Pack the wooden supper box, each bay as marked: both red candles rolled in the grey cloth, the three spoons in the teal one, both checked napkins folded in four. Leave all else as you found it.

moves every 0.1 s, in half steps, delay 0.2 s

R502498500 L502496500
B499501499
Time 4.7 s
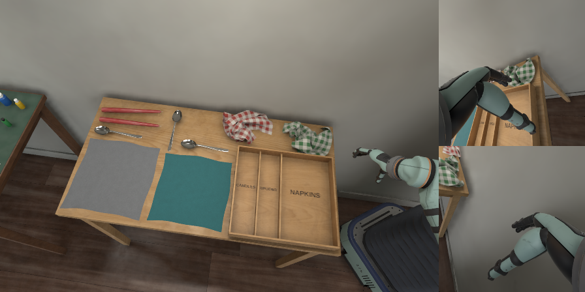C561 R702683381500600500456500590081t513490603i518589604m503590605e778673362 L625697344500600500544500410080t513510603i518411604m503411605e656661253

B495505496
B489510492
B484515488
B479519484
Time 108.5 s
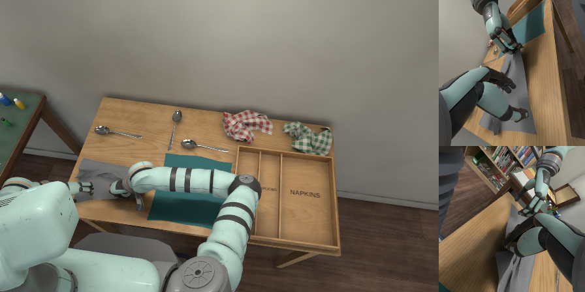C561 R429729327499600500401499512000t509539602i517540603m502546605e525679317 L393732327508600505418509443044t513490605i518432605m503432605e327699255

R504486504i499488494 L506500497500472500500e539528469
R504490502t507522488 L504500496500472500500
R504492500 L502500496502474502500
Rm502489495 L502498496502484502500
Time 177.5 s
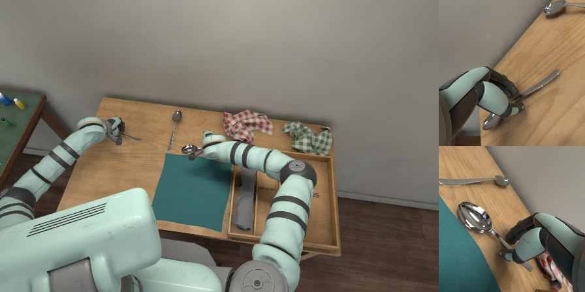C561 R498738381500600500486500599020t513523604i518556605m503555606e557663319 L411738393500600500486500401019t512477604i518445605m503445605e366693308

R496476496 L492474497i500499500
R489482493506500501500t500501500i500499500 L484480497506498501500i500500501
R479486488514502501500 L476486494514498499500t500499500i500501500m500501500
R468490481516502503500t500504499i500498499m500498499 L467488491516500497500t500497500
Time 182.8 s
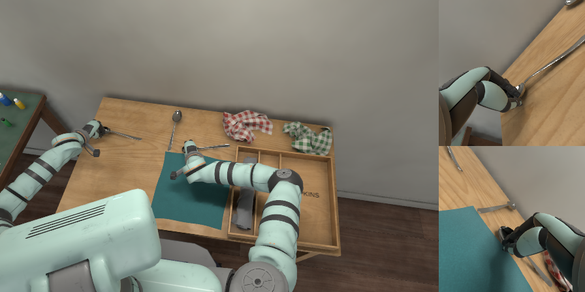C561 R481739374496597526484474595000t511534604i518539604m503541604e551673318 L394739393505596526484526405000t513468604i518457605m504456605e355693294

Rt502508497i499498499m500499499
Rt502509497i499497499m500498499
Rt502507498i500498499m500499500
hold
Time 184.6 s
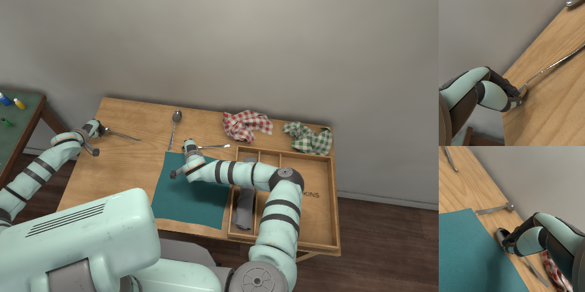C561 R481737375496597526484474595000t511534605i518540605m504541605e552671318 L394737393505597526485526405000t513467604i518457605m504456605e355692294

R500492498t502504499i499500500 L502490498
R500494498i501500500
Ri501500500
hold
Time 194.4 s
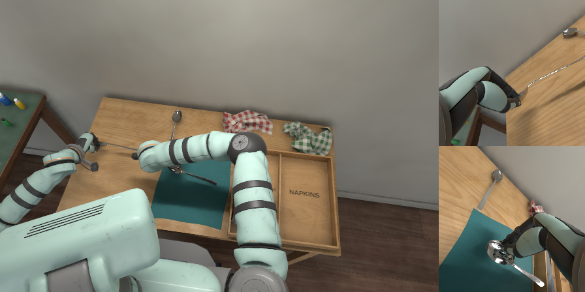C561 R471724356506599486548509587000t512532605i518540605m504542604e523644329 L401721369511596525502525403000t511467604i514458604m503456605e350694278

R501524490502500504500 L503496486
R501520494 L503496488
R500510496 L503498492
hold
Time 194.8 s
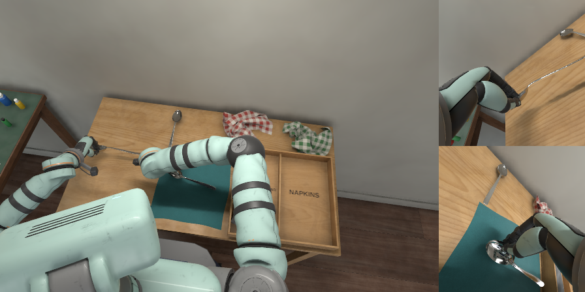C561 R471731354504599487548510587000t512532605i518540605m504542604e523649328 L401721366511596525502525403000t511467604i514458604m503456605e349694275

hold
hold
R502498498500494502500
R502502496500488504500
R500506496500486504500
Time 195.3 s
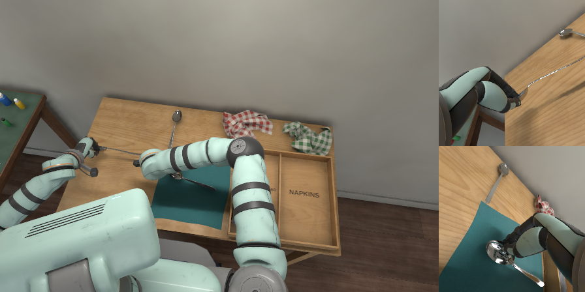C561 R471731354504599487547510588000t512532605i518540605m504542604e523650328 L401722365511596525502525403000t511467604i514458604m503456605e349694275

R500506498500486504500
R500506498500484504500
R500506496500484504500
R500504496500486504500
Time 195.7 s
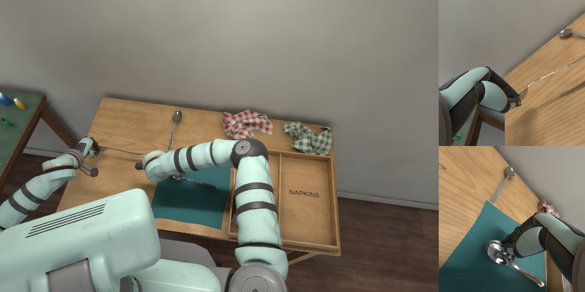C561 R471733354503599487537512592000t512532605i518540605m504542604e526652328 L401722365511596525502525403000t511467604i514458604m503456605e349694275

R500502496500488504500t506517493
R502500498500492502500
R502498498
hold
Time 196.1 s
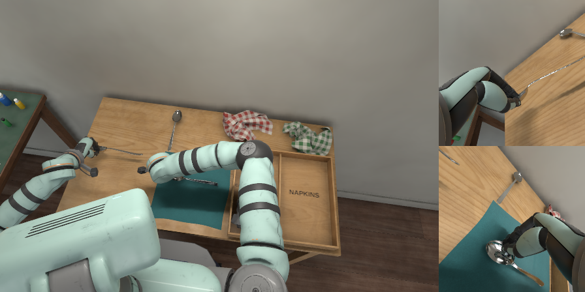C561 R470735354501599486528513595000t512532605i518540605m504542604e529653328 L401722365511596525502525403000t511467604i514458604m503456605e349694275

hold
Rt504513495i499492496m500497498
R502498498t501505499i500497499m500499500
Rt500499500i500501500m500501500
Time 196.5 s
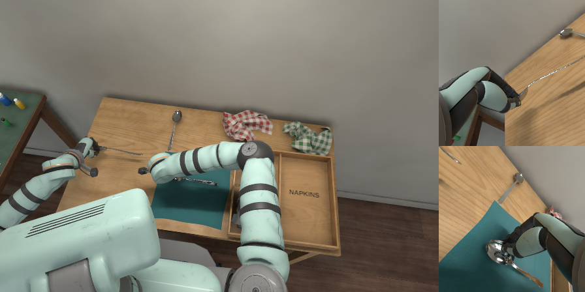C561 R470735354501599486527513596000t513532605i518540605m504542604e529653328 L401722365511596525502525403000t511467604i514458604m503456605e349694275

Ri500502501m500502500
Rt501499500i500503501m500502500
Rt501499499i500504501m500503500
Rt501495499i500508500m500506500
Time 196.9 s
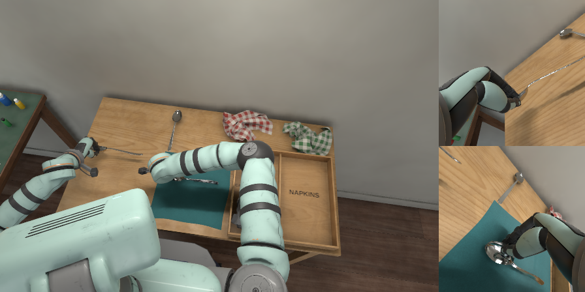C561 R470735354501599486527513595001t513529605i518541605m504544604e529653328 L401722365511596525502525403000t511467604i514458604m503456605e349694275

Rt500490499i501517499m500511500
Rt500493500i500513500m500509501
Rt499498500i499508500
hold
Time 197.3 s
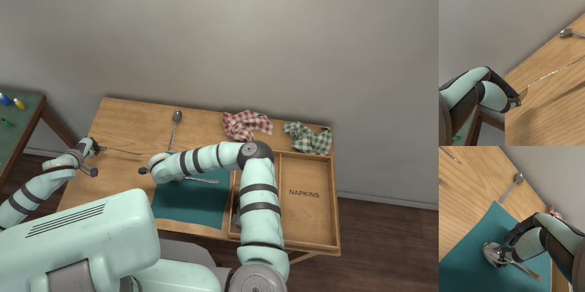C561 R470735354501599486527513595019t513522604i519554605m504553605e529653328 L401722365511596525502525403000t511467604i514458604m503456605e349694275

Rm499501500
R500498498t500501500
R502500500
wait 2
R502496500
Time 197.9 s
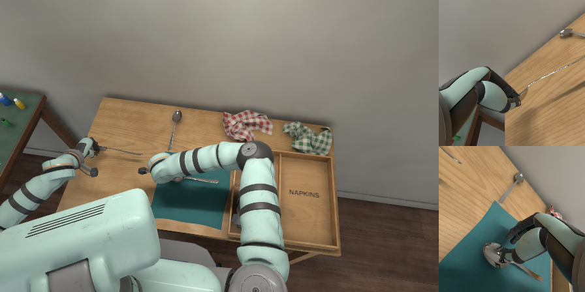C561 R470735354502599486527513595020t512523604i517556606m503555605e529654328 L401722365511596525502525403000t511467604i514458604m503456605e349694275

R502490500
R502482500
R504474500
R508466503
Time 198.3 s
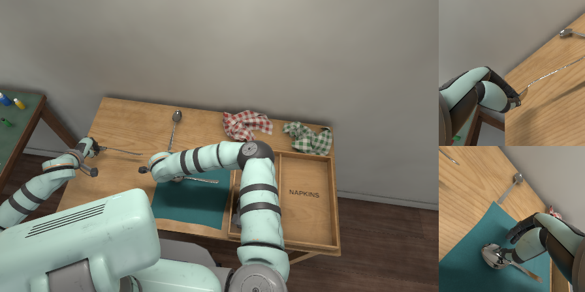C561 R470734354501599486527513595020t513523604i517556606m503555605e529653328 L401722365511596525502525403000t511467604i514458604m503456605e349694275

R508464505
R510468503500498500500
R514472503502488500500
R520474506506480503500
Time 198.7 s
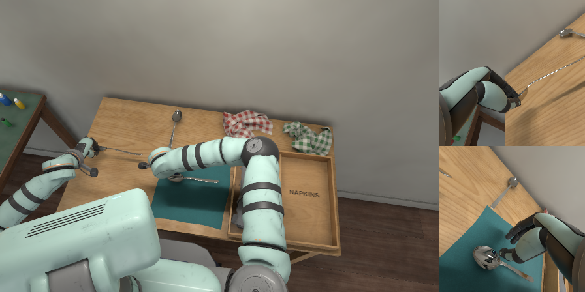C561 R472727355502599487526513596020t513523604i517556606m503555605e532648328 L401722365511596525502525403000t511467604i514458604m503456605e349694275

R526476506506476503500
R532478505506474503500
R536480505508474503500e553486489
R537480507508476503500
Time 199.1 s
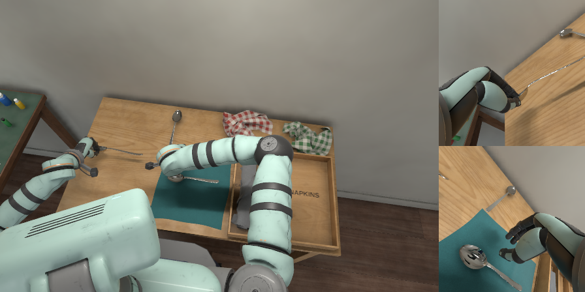C561 R477722357502600491509509599020t513523604i517556606m503555605e542645327 L401722365511596525502525403000t511467604i514458604m503456605e349694275

R537482507506476503500
R536484505506474503500
R530486505508474503500
R522490502506476503500
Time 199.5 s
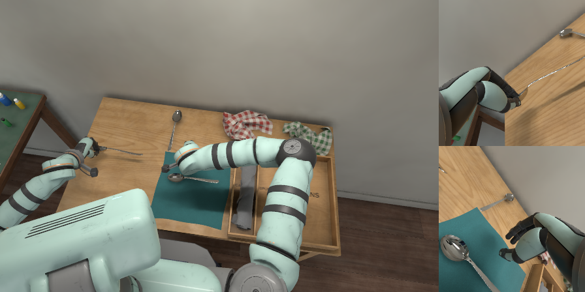C561 R484719359501600496492504600020t513523604i517556606m503555605e551643324 L401722365511596525502525403000t511467604i514458604m503456605e349694275

R512494499504486502500
hold
hold
hold
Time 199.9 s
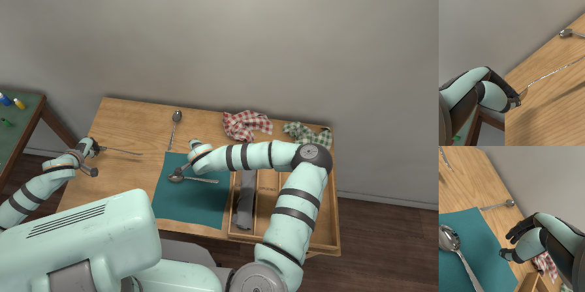C561 R488718360500600500478500597020t513523604i517556606m503555605e559642321 L401721365511596525502525403000t511467604i514458604m503456605e349694275

R512496497500494500500 L521496490504498500500
R525496494500486500500 L542496482506498501500
R535496493500484502500 L558494477508498501500
R539496493500484502500 L568496476508498501500
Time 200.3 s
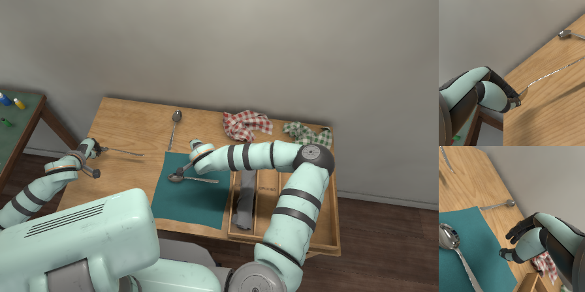C561 R490718360500600500473500596020t513523604i517556606m503555605e562642319 L405722364510596527503527404000t511467604i514458604m503456605e352697275

R543496494500484500500 L577498473508496501500
R545494492500484500500 L581498469508496501500
R547494492500484500500 L583496469508498501500e566546500
R549496492500484500500 L587496470508498499500e568540502
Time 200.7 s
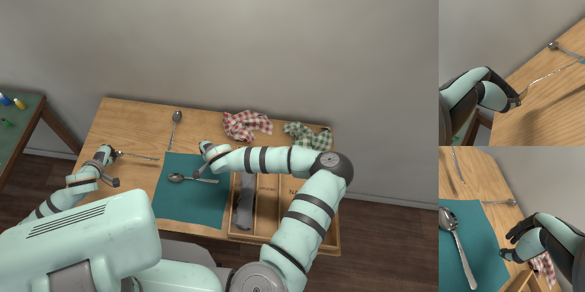C561 R499717358500600500461499592020t513523604i517556606m503555605e571640313 L422722358509594533505533406000t510467604i514458604m503456605e365709274

R549496492500484500500 L585498469508498499500e572538498
R547496492500484500500 L583498469508498501500e573532496
R541494494500484500500 L579498471508498501500e568524498
R537494493498484500500 L573498474508498499500e560518497
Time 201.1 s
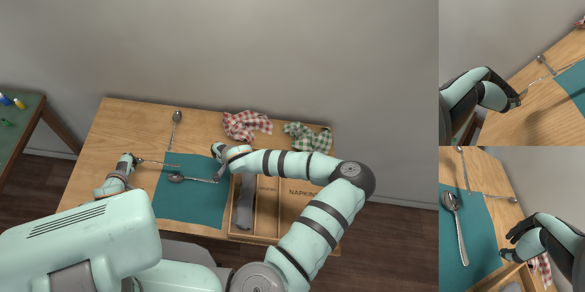C561 R510717357500600501450499586020t513523604i517556606m503555605e579636306 L440721352508592539507539408000t510467604i514458604m503456605e381717273

R531498495498484500500 L562498479508498499500e552514499
R526498496500484498500 L554498483508498499500e544510500
R520496498500486498500 L545502486e536508501
R514496497500488500500 L539506487502500500500e532506503
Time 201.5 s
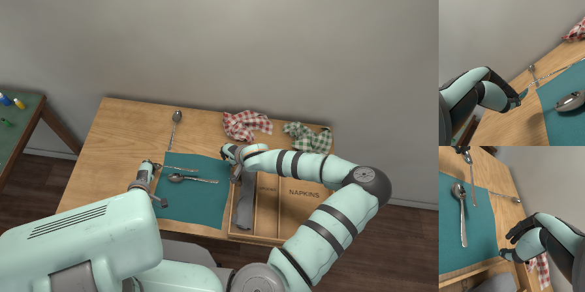C561 R518717356500600500439500579020t513523604i517556606m503555605e582632302 L455721347507589545509545411000t510467604i514458604m503456605e393721272

R512498497500490500500 L535512489e526504502
R512496499500490500500e485472509 L533516491
R510496501498488500500e475462514 L529520493
R506498501498488500500e474468516 L525520492
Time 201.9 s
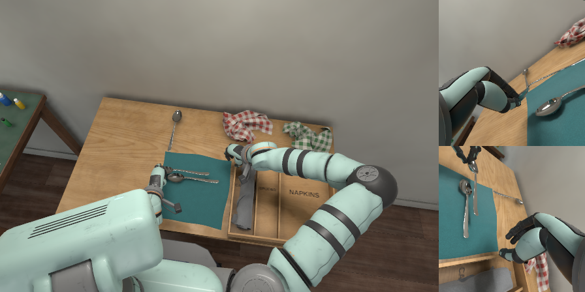C561 R521717356500600501433499574020t513523604i517556606m503555605e581627302 L464724345507588546509545411000t510467604i514458604m503456605e400722272

R502500500500490500500e464460521 L521516494
R504496500500490498500e452452526 L514510495
R504494500500494498500 L506504497
R500494498
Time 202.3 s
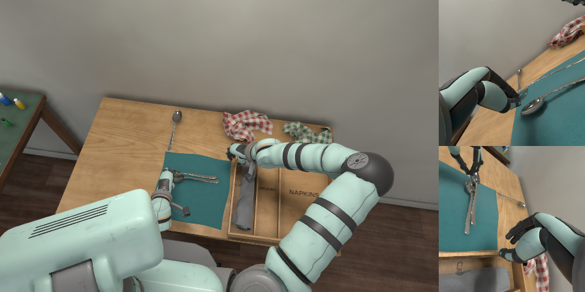C561 R523717357500600500426500568020t513523604i517556606m503555605e574618306 L469729344507589546509545411000t510467604i514458604m503456605e403722272

hold
hold
hold
hold
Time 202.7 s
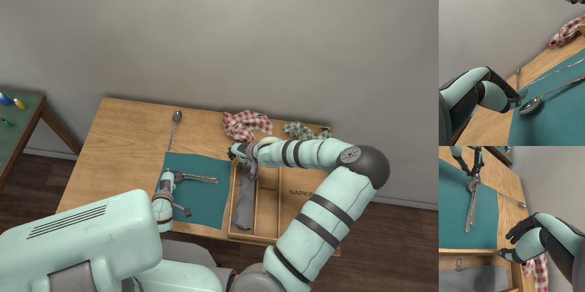C561 R523716357500600500426500567020t513523604i517556606m503555605e573617307 L469729344507589546509545411000t510467604i514458604m503456605e403722272

R494498497
R492496497 L496498500
hold
hold
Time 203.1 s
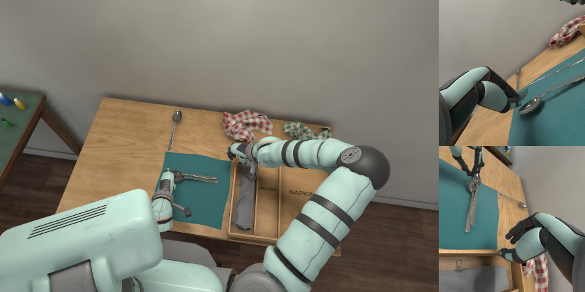C561 R523716357500600500426500567020t513523604i517556606m503555605e573617307 L469729344507589546509545411000t510467604i514458604m503456605e403722272

L498502498
L500508498
L502512496
L502512496
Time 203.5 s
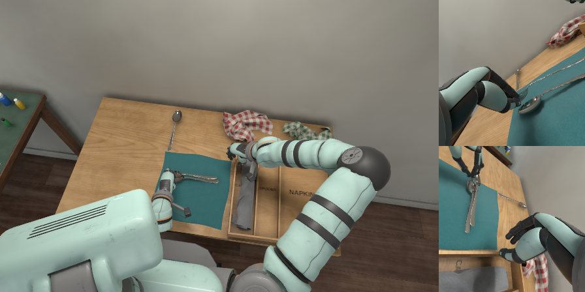C561 R522716357500600500426500567020t513523604i517556606m503555605e573618306 L469730344507589546509545411000t510467604i514458604m503456605e402722272

L502512496
L502514498
L502510498
L500506498
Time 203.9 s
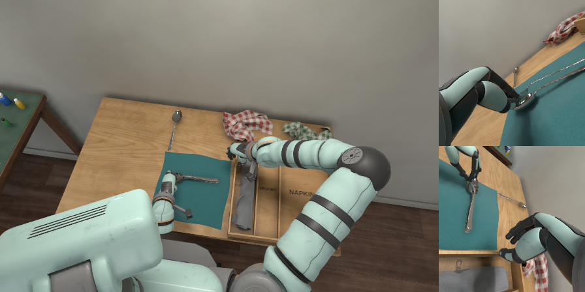C561 R523716357500600500426500567020t513523604i517556606m503555605e573618306 L470734344507589546509545411000t510467604i514458604m503456605e402722272

L500502498
hold
hold
hold
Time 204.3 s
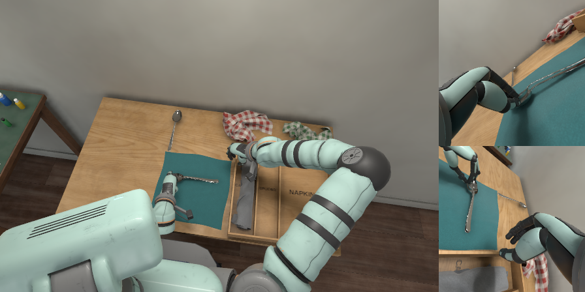C561 R523716357500600500426500567020t513523604i517556606m503555605e573618306 L470735344507589546509545411000t510467604i514458604m503456605e402722272

L498498498t500494498i502506498m501502499
Lt501500500i500501500m500501500
Lt500501500i499499500m500499500
Lt500501500i499498500m499498500
Lt500502500i499498500m500497500
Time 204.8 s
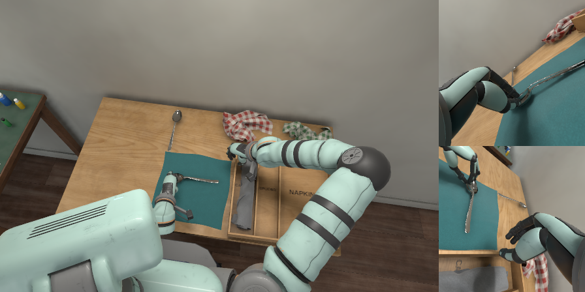C561 R523716357500600500426500567020t513523604i517556606m503555605e573618306 L470735344507589546509545411001t511469604i514457605m503455605e402722272

Lt500502500i499497500m500496500
Lt501508500i500490500m500491500
Li501490500m500492500
Lt502505500i503492500m501494500
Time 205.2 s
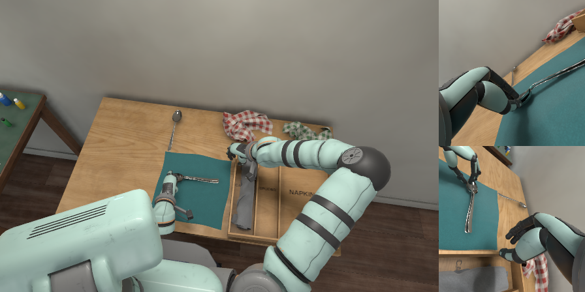C561 R523716357500600500426500567020t513523604i517556606m503555605e573618306 L470735344507589546509545411008t511472604i514453605m502450605e402722272

hold
Li502499500
Li502499500
hold
L498496496
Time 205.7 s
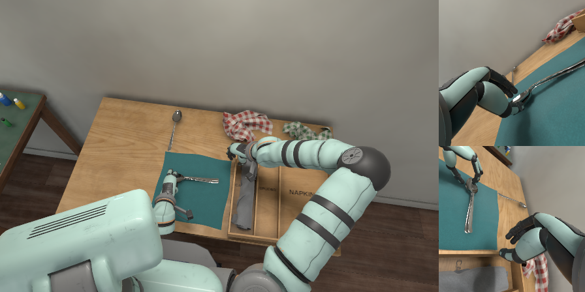C561 R523716357500600500426500567020t513523604i517556606m503555605e573618306 L470735344507589546509545411019t513477604i517445605m503444605e402722272

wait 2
L498498498
hold
L498494498
L498488498
L496478498
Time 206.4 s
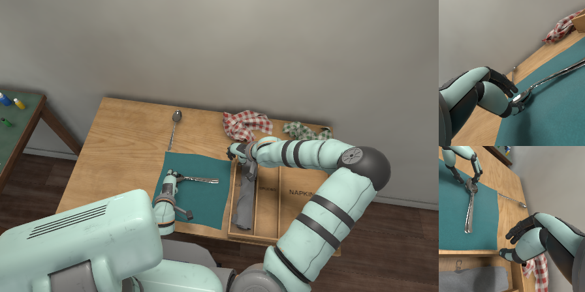C561 R523716357500600500426500567020t513523604i517556606m503555605e573618306 L470735343507589546509545411020t513477604i518444605m503444605e402722271

L496470500
L496468500
L494470497e503500508
L490472501500506502500
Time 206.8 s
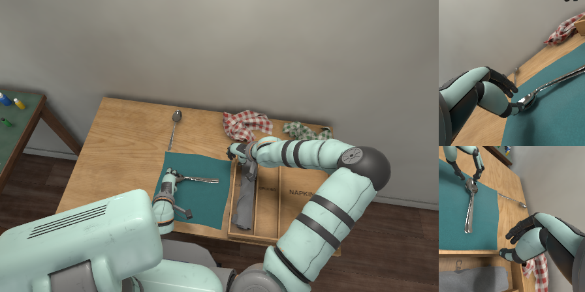C561 R522716357500600500426500567020t513523604i517556606m503555605e573618306 L470730343507589546509545411020t513477604i518444605m503444605e404722271

L487478509500514504500
L480482518499520506500
L473484528499522508500
L471484534499522508500
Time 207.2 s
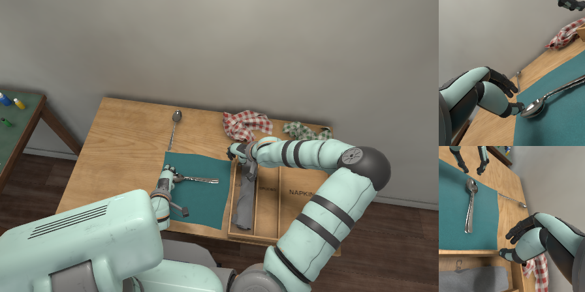C561 R523716357500600500426500567020t513523604i517556606m503555605e573618306 L468725345508589545502545411020t513477604i518444605m503444605e398721276

L469486535497524506500
L473486532497524506500
R498498496 L478488524499522506500e446470545
L485490515500516504500
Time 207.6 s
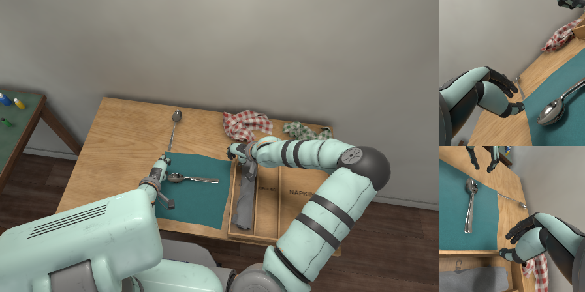C561 R522716357500600500426500567020t513523604i517556606m503555605e573618306 L461723353511590542483543411020t513477604i518444605m503444605e387717285

L491494505500508502500
hold
hold
hold
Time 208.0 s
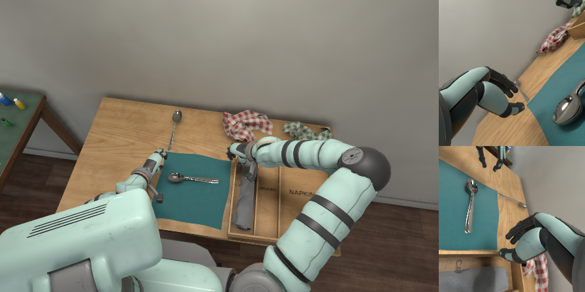C561 R522716357500600500426500567020t513523604i517556606m503555605e574618306 L459721356513591540473542413020t513477604i518444605m503444605e381713289

hold
L500498498
L500500498
hold
L500498498
hold
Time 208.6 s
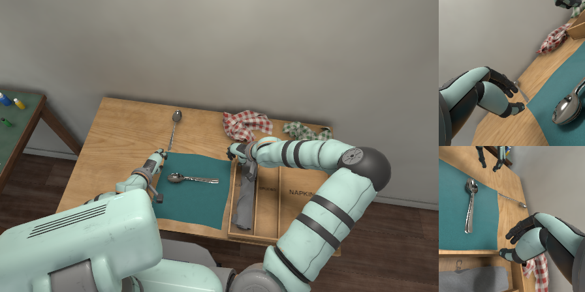C561 R522716357500600500426500567020t513523604i517556606m503555605e574618306 L459722355513591540473542414020t513477604i518444605m503444605e381713289

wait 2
R498496498e490492505 L500494498
Re490496505
Re492496503 Le505518507
Re488492503 Le507522509
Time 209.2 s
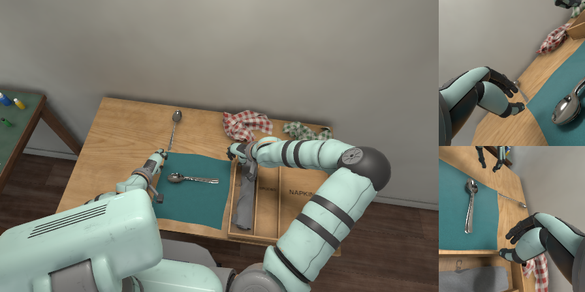C561 R522716357500600500426500567020t513523604i517556606m503555605e573617307 L459722355513591540473542413020t513477604i518444605m503444605e382715290

Re484492505 Le509528511
Re482490504 L498496500e509530511
R496496496e480490504 Le511530511
Re478490504 Le513530511
